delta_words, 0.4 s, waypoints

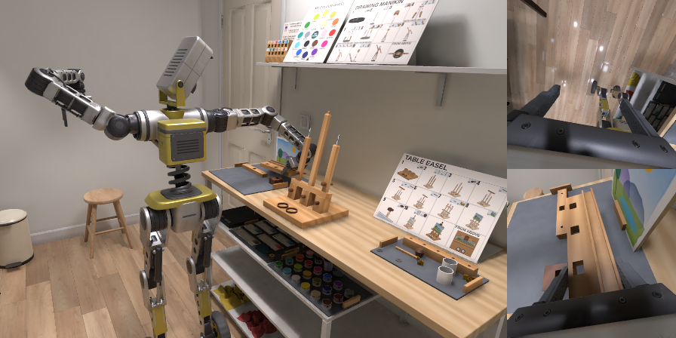R 209 543 1765, -38 69 62, 84 -2 54, 78. L -786 283 1583, 0 100 0, 84 0 54, 110. Base. Camera 612, 1 29 96, 100 -3 0

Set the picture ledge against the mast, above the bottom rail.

R left 43 up 52 away 19 tipnear 5 ccw 23 tipright 10 close 10 L right 0
